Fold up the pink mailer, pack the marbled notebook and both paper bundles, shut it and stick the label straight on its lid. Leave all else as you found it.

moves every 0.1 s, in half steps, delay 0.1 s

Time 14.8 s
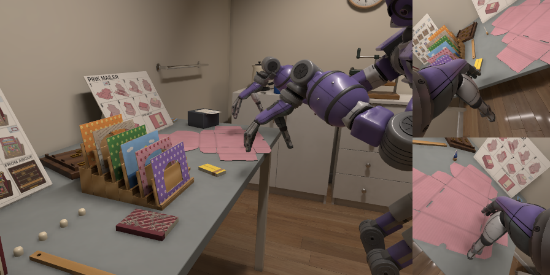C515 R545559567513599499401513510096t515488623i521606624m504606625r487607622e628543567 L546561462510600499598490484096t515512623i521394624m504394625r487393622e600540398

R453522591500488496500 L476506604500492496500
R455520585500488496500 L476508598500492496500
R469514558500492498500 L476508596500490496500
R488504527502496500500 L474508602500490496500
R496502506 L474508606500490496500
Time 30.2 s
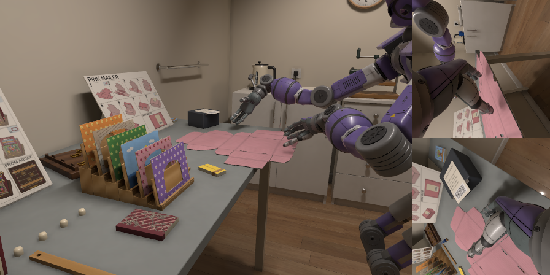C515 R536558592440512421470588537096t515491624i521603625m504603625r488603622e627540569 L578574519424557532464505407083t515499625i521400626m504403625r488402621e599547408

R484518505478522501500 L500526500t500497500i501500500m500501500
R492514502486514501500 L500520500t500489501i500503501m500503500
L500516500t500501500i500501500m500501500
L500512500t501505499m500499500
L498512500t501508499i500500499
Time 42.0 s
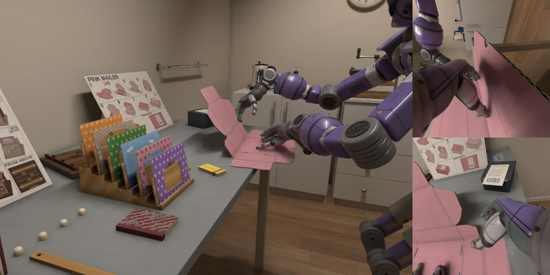C515 R546563583489570430420535548064t515509625i521587626m504588625r487587622e639542582 L557581529424555534463507407083t506502624i515405625m503403625r488402621e594546417

R504514500520490503500t500497500i500499500m500499500
R500508500
hold
hold
R495516488510492505500r500499500
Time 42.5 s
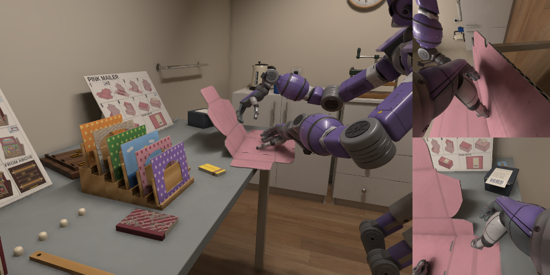C515 R548566583492580441415526547061t515509625i521585626m504586625r487586622e642543582 L557581529424555534463507407083t506502624i515405625m503403625r488402621e594546417

R494530472521482511500t500504500i500498500m500499500r500498500
R496540464525478513500t500501500m500498500r500498500
R496538464525478513500t500505500i500497500r500498500
R496540464525478513500t500512499i500493500m500496500
R500536466523478511500t500502500i500499500m500499500r500499500
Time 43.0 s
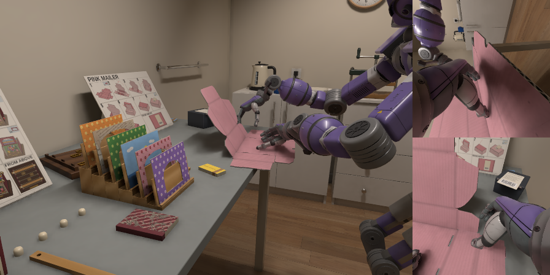C515 R548573577492589454408511537058t515511625i521583626m504584625r487584622e645548580 L557581529424555534463507407083t506502624i515405625m503403625r488402621e594546417

R521514477514488507500t500497500m500499500
R539492484i500503500
R545482479
R536480468500498502500
R521482455500498508500
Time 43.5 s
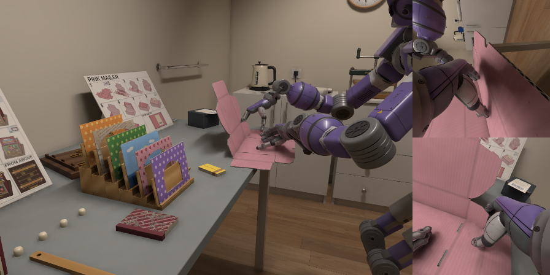C515 R555574570490593464404501529055t515512625i521583626m504582625r487583622e653553581 L557581529424555534463507407083t506502624i515405625m503403625r488402621e594546417

R509486445503500512500i501499500
R491494444505500516500
R477504449505498520500
R465514456505498522500
R460518466505500522500
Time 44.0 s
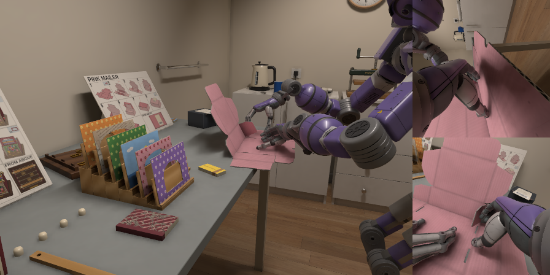C515 R555571557479592468405488528055t515512625i521582626m504582625r487583622e658558576 L557581529424555534463507407083t506502624i515405625m503403625r488402621e594546417

R471516482503500514500
R490506499500500504500
R517494519497500490500i501500499
R540486534495500480500
R547488547493500478500i500501500
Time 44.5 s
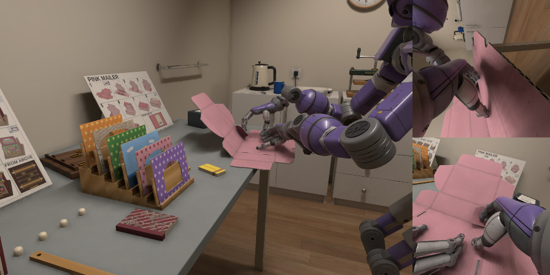C515 R552573553472591469406480528055t515512625i522581625m504582625r487583622e657560573 L557581528424555534463507407083t506502624i515404625m503403625r488402621e594546417

R545494553493500478500
R543500558495500478500
R537502554495498480500
R522502535
R505502514498500496500
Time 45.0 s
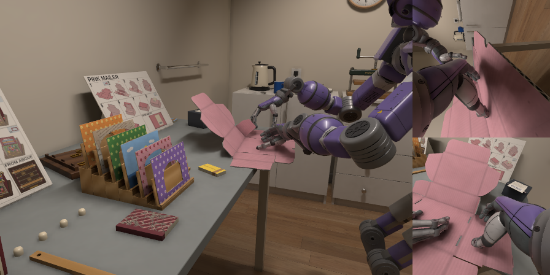C515 R565571566489593464404500528056t515512625i522582625m504582625r487583622e663555583 L557581529424555534463507407083t506502624i515405625m503403625r488402621e594546417

R498504502
R496504502500500498500
hold
R494502502498498500500t500497500i499502500m500503500r500502500
R476504507490492503500
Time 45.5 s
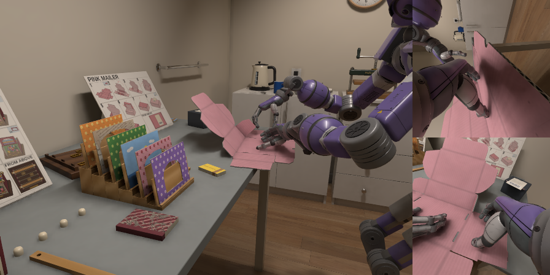C515 R566571568491593464404502528056t515512625i522582625m504582625r487583622e663554584 L557581529424555534463507407083t506502624i515405625m503403625r488402621e594546417

R457506515480484505500i500502500r500502500
R447506519474480508500t500496500i500504500m500503500r500504500
R447506519475480510500t500497500i500503500r500503500
R447506519475480510500t500495500i500505500m500505500r500505500
R447506519475480510500t500497500i500502500m500503500r500502500
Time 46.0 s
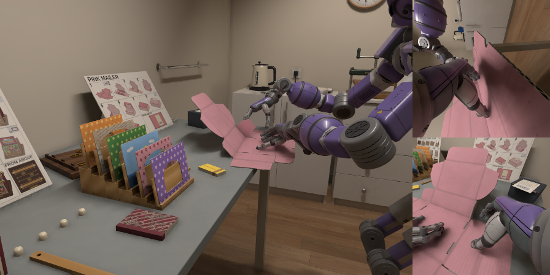C515 R556571570493585447401500514065t515507625i521587625m504587625r487587622e654551582 L557581529424555534463507407083t506502624i515405625m503403625r488402621e594546417

R445508517477480509500t500494500i500505500m500505500r500505500
R447510511479482509500t500497500i500503500m500503500r500503500
R452512501480484507500t500495500i500505500m500505500r500505500
R459514492486486505500
R467514488490488505500
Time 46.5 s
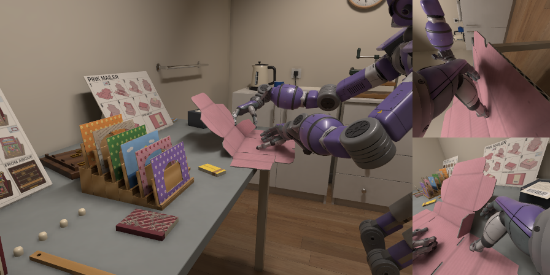C515 R543572572498570429400493496077t515501625i521593625m504593625r487593622e634540577 L557581529424555534463507407083t506502624i515405625m503403625r488402621e594546417

R474516473496490504500
R480518459500490504500
R496516468502494504500
R515508483
R531506488500502502500
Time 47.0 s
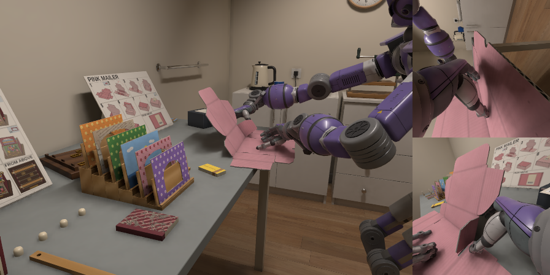C515 R538574565501567426402487487082t515498625i521595625m504595625r487595622e623531572 L556581529424555534463507407083t506502624i515404625m503403625r488402621e594546417

R537502490500502504500
R539502488500506504500
R537502486498512504500
R533504482496520504500
R523504481496528504500e578554493
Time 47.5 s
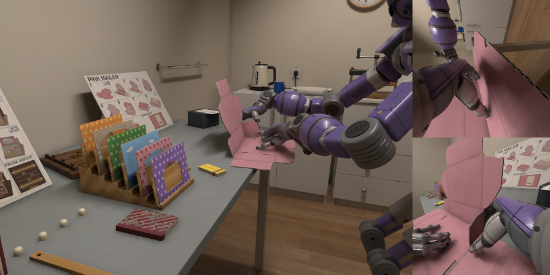C515 R547574561495568427402484492082t515498625i521595625m504595625r487595622e641551574 L557581529424555534463507407084t506502624i514405625m503403625r488402621e593546417

R511502481496534504500
R505504482496538504500
R501504482496538504500
R497504480496538504500
R497506484496530508500i501500500
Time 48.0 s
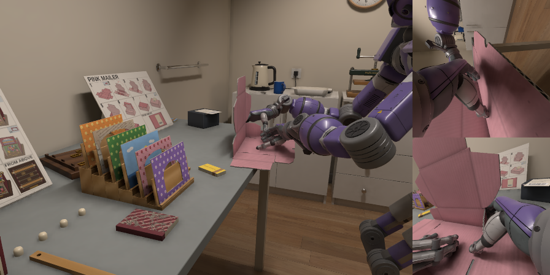C515 R550574556469565430405481524082t515498625i521595625m504595625r487595622e659563569 L557581529424555534463507407084t506503624i514405625m503403625r488402621e593546417

R499512490501514514500
R500520494505504520500
R498522496507500522500
R498522498507498518500
R498520496505498510500i501498501
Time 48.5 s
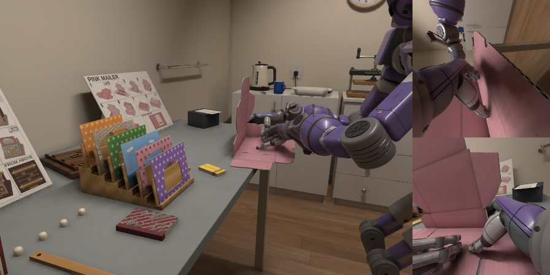C515 R550576555451559436413468537082t519499625i521596625m504595625r487595622e666568563 L557581529424555534463507407084t506503624i514405625m503403625r488402621e593546417

R498518496504500504500t492500499
Rt489499499
Rt488499499i501495501
Rt486499499
Rt485499499i501494501
R498518494t483499499
Rt482499499i501494501
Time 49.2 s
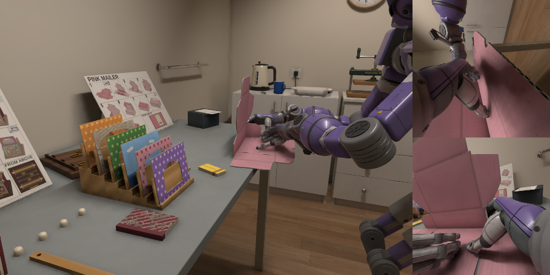C515 R550576555449558436414464537082t522499624i521597625m504595625r487595622e667569563 L557581529424555534463507407084t506503624i514405625m503403625r488402621e593546417

Rt481499499
R496520496t480499498i501494501
Rt479499498i501494501
R498520496t478499498i501494501
Rt477500497
Rt476500497
Rt475500496
Rt474500496
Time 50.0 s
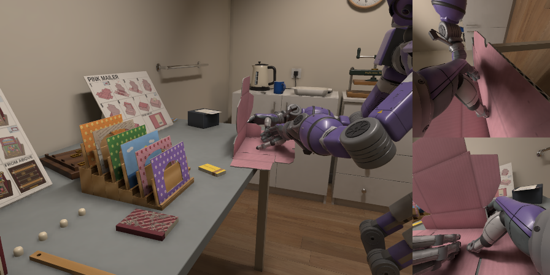C515 R550576555449557436414465537082t520499624i521595625m504595625r487595622e667569563 L557581529424555534463507407084t506502624i514404625m503403625r488402621e593546417

R496520496t473500496i501494501
R494520498t473500496
R494520498t472501496
Ri502496501
R496520498t472502496
Rt472502496
R496520498t471503496i502497501
hold
Rt472503496i503498500
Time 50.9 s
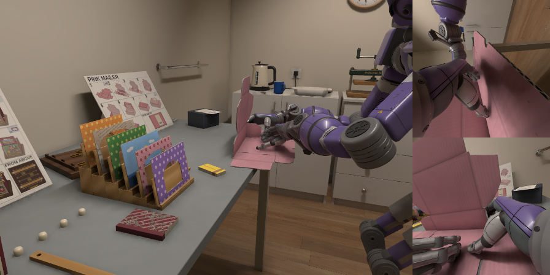C515 R550576555449557436414466538083t518497624i520594626m504595625r487595622e667569562 L556581529424555534463507407084t506502624i514404625m503403625r488402621e593546417

L498520496
R496520498t473503496 L498504496
R496518498 L498486498
Rt473504496i502499500 L500472500496500498500t507500500
Ri502500500 L496468494500496494500t503495501i502503500m500503500r500501500
R498516498i502501500 L491476483503486484500t501490501i500506501m500504500
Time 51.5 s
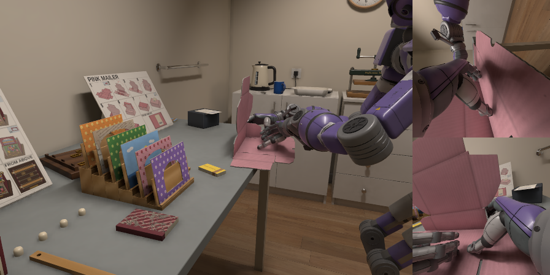C515 R550576555449557435414466538082t519497624i521593625m504595625r487595622e667569562 L556578528425557533464506407084t514502625i521403626m504403625r488402621e591544417

L484482473505478476500t500501500i500500499m500501500r500502500
Rt473505497 L484488471504476474500t500504499i500498499
Ri502501501 L484488471506474472500t500504499i500498499m499500500r500502500
L484488471506474472500m500501500
Ri502500500 L484488469506476474500t500499500i500502500r500502500
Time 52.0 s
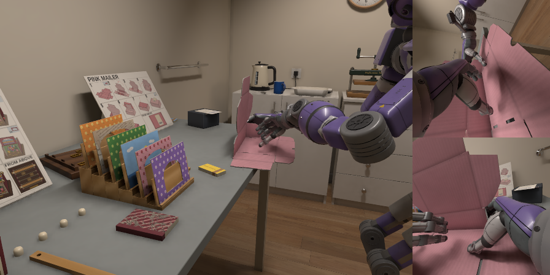C515 R550576555449557435414466538083t519497624i521595626m504595625r487595622e667569562 L554573521433571522484515402081t515501624i521405625m504405625r488404621e591542414

Rt480503498i501501500r500499500 L484488469506474474500m500501500
Rt492506500i500498500m500498500r500496500 L484490471504474472500t500498500i500503500r500502500
Rt495510501i500496501m500497500 L482490471504476472500t500499500i500501500m500502500
Rt496512501i500494501m500497500 L482488469506476474500t500499500i500502500m500501500r500502500
Rt495507501i500496501 L484488467506474474500t500499500i500501500m500502500
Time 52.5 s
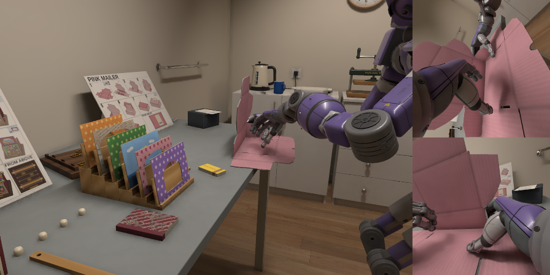C515 R550576555449557436414465537080t521500625i521596626m504594625r487592622e667569563 L550570513449585512512521403077t515499624i521408625m504407625r488407621e592540411

R498512496t494502500i500496500m500498500r500497500 L484488469506474472500i500502500m500501500r500502500
R498514496t494498499i500497500 L482488469506474472500t500494501i500504501m500502500e495482488
R498516496t494497499i500498500 L482488469506476474500t500499500i500502500m500501500r500502500
Rt494496499m500501500 L482488467504476474500t500496500i500503500m500501500
R500516496t494496500i500499500 L484490467504476472500t500502499i500499500m500502500r500502500
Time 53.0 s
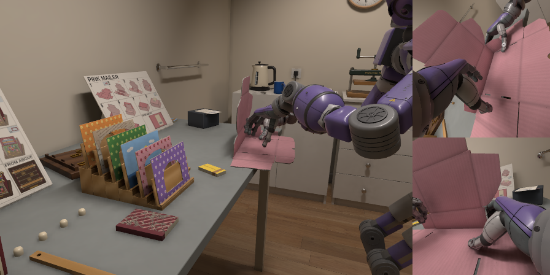C515 R549577555448558437414463536071t522507625i521594626m504591625r487589622e667569562 L547567504470595508539520410070t515495625i521412625m504409625r488409621e591536407

R500518496t493495500i501500500 L482490467506474472500t500498500i500501500
L482490467506474474500t500493500i500505500m500503500
Rt493494499 L482490467506476474500t500499500i500501500m500501500r499501500
Ri499499500 L482490467506476474500t500496500i500502500m500502500r499502500
L482490467506474472500t500502500i500498500
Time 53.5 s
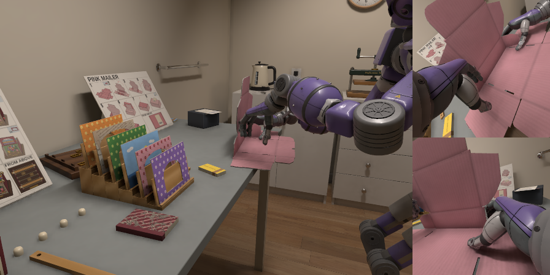C515 R550577555449558437414463536071t523508625i522595625m504592625r487589622e667569563 L543564495493599509563511423063t515491625i521415625m504412625r488411621e591533404

R498518494 L482492469506474474500t500499500i500501500m500501500r500502500
Rt492493500 L478494469507474476500t500501500i501500500m500502500
L476502469509474477500i500501500m500501500r500502500
L472506472511472479500t500495500i500504500m500502500
L468516474513470483500t500501500i500501500m500501500r500503500
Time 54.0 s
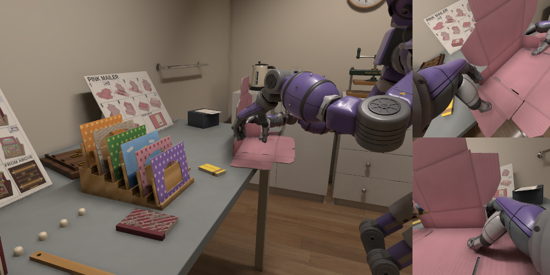C515 R550577555449558437414463536071t523507625i521595625m504592625r487589622e667569563 L539562487514598517581499441063t515492625i521415625m504414625r487414621e591531402

L463526482515468491500t500493500i500504500m500503500
L455540493516468495500t500499500i500501500m500502500
L449552511514472501500t500497500i500502500r500501500
L458554535510478503500t500501500i500499500m500502500
L488542569
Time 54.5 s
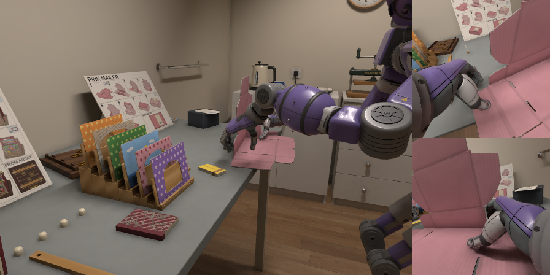C515 R550577555449558437414464536071t523507625i521595625m504592625r487589622e667568563 L528570484515593535594498466055t515487625i521418625m504416625r487417621e593536403

L518524571
L540508534500500502500e506510500
L552502501
L556498497
L555500513502500504500i500501500
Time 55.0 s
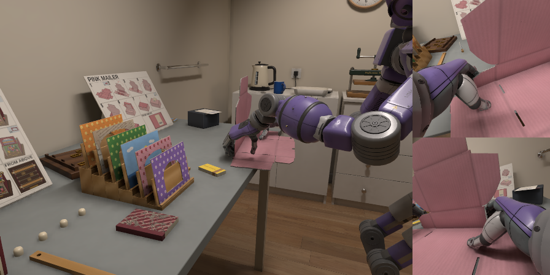C515 R550577555449558436414464536071t524507625i521595625m504592625r487589622e667569563 L533575495512592537595499470056t515488625i521417625m504418625r487417621e594541408

Rt491492499m500503500r500507500 L550500531503502510500
L541500544505502514500i500503500
Rt491496499i500498500m500498500r500496500 L525500555507502518500i501502500
R500518496 L510500560507502522500i501502500
L491500559505500524500
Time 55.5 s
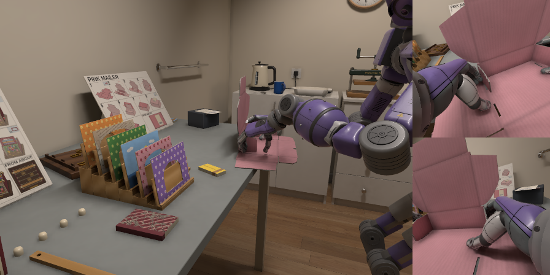C515 R549577555449558436414464536073t524506625i521594625m504594625r487593622e667569562 L544575503503591541595510470055t515488625i520418625m504418625r487417621e599547408

R498516498 L485500547505500520500
L489500525i501499500
R500516496 Li500499500m500497500
Li500499500
R500518496 Lm500496500
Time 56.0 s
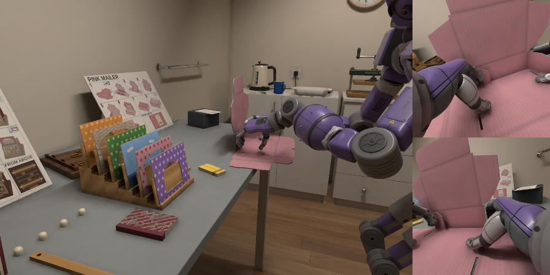C515 R549578555448557437415464537072t526507624i520596624m504591625r487587622e667569562 L543575512491589544593523471054t515488625i521419625m504420625r487417621e599552415

Li500499500
Lm501495500
L501500488498500496500
R500518494 L512500465495500486500
L515498445495500478500e495466452
L506496434495500478500m500500501
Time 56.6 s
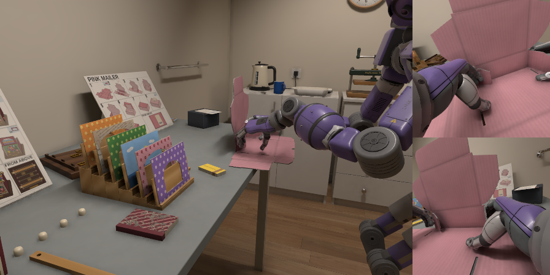C515 R549578555448557436415464537072t526507624i520596625m504591625r487587622e667569562 L544575509495590542594519471056t515488625i521418625m505416625r487417621e599550413

L496492434495502478500m499502500
L490492432495502478500
L487492445495500484500
L492496472498500492500m500501500
hold
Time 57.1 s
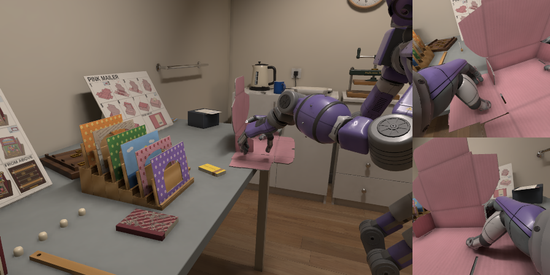C515 R549578555448557436415464537071t526507624i520595625m504591625r487587622e667569562 L544573492511592538595501470056t515488625i521418625m504417625r487417621e599540400

hold
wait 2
L498502500
L498504500
hold
hold
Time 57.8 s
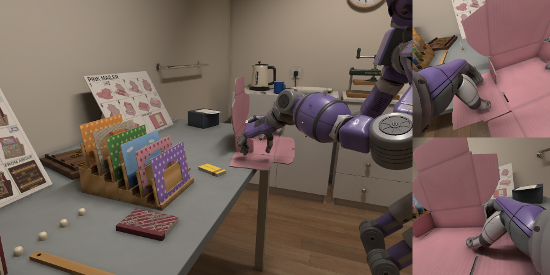C515 R549578555448557436414464537071t526507624i520595625m504591625r487587622e667569562 L544573491512592538595499470055t515488625i521418625m504418625r487417621e599540400

hold
L514490495497500514500
L529480490496498530500
L544480501494496538500
L553488523494496538500
L561496542494494536500
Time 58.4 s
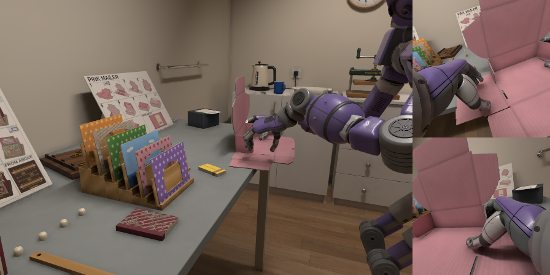C515 R549578555448557436414464537071t526507624i520595625m504591625r487587622e667569562 L549570490495593535594516471055t515488625i521418625m504418625r487417621e603541396

L563502552494492534500
L564502558494492536500e528568560
L566502560494492536500e532566568
L568504560494492536500e540564574
L566506560494492536500e545558575
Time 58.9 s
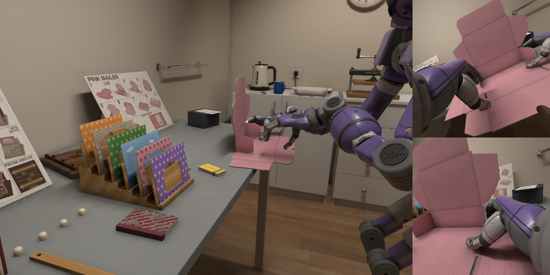C515 R549578555448557436414464537071t526507624i520595625m504591625r487587622e667569562 L565569503462588529586545476055t515488625i521418625m504418625r487417621e611557409

L566512562494492536500e547552575
L566524564494492534500e548544573
L552550561495494524500e544532560
L531568554499498514500e533520548
L487552543e504508534
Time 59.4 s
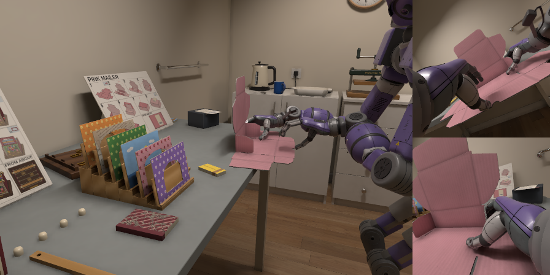C515 R549578555448557436414464537071t526507624i520595625m504591625r487587622e667569562 L581574519436573522570568478055t515488625i521418625m504418625r487417621e623570428

L450524529e479496523
L455504515
hold
hold
hold
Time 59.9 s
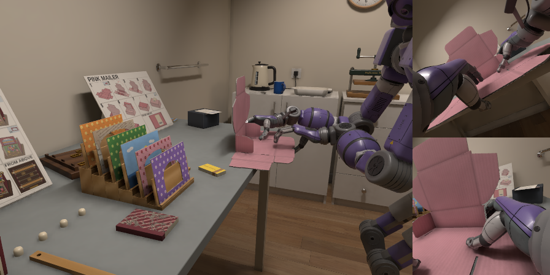C515 R549578555448557436414464537070t526507624i520595625m504591625r487587622e667569562 L576581526434572522569570479057t515490625i521418625m504418625r487417621e622571434

L500474500
L500446500
L490436503e481494513
R500518496 L476436507t500497499e471490518
L463444510t500495499e467486522
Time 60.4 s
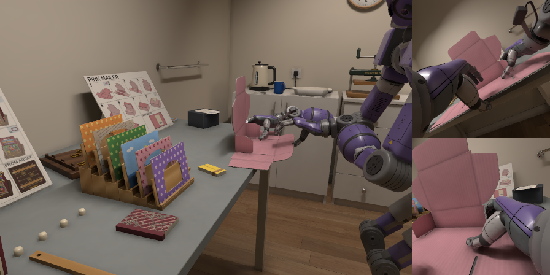C515 R549578555448557436414464537070t527508624i520595625m504591625r487587622e667569562 L575572526434572522568570478059t515492625i521418625m504418625r487417621e620570435

L451456515t500493500
L441472518t501489500
R500518496 L439488518t503487500
L443500515t504486500
L455508515t504484500
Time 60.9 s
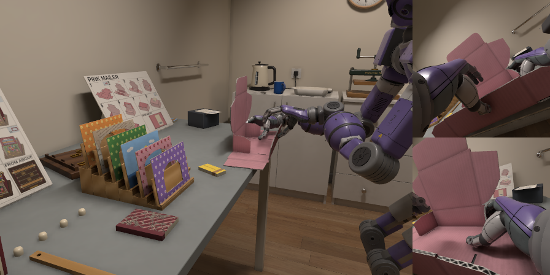C515 R549578555448557437415463537068t528510624i520595625m504591625r487587622e667569562 L563563529434572522569569478063t512496624i521418625m504418625r487417621e612566440

R502518498 L473508510t504485500e486492505
L492506502t504486500
L515500491
L537496482t502493500
L551500479t501497500
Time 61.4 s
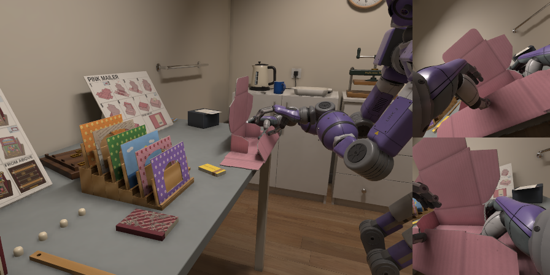C515 R549578555448557437415463537067t528511624i520595625m504591625r487587622e667569562 L558563531434572522569569478050t516483624i521418625m504418625r487417621e610565441

L553510479t500499500e525512480
L547522477t500502500e523510475
L540530468t499504500e524510465
L517520445498500498500t499506500e515500441
L493504420498500496500t498506500e501486418
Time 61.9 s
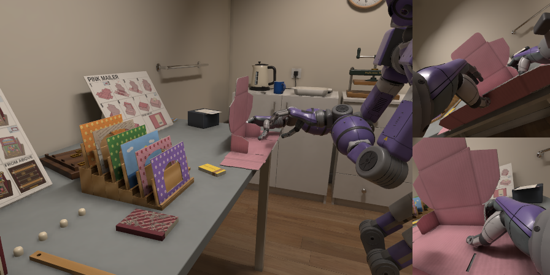C515 R549578555448557437415463537067t528511624i520595625m504591625r487587622e667569562 L571566524434572522568570479049t517482624i521418625m504418625r487417621e617568434

L482498407498500494500e496474404
L480498407498500494500t499503500e496466404
L474498407499502490500e494452398
R500518496 L471502410503504486500m500499500e492440396
L467506418505506478500t500501500e490426398
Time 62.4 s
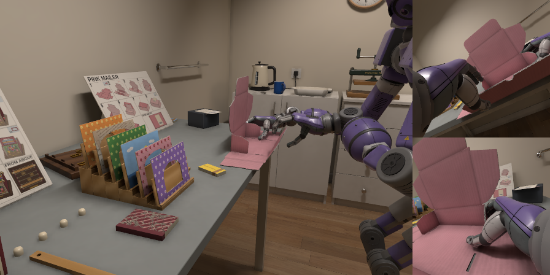C515 R549578555448557437415463537067t528511624i520595625m504591625r487587622e667569562 L567566500438576522572565477055t515488624i521418625m504418625r487417621e616561409

L464510426506508472500i500499500r500499500e488416407
L460510432506510470500e489408415
L465510444506510474500e492414432
L478506465505506484500
L491502488
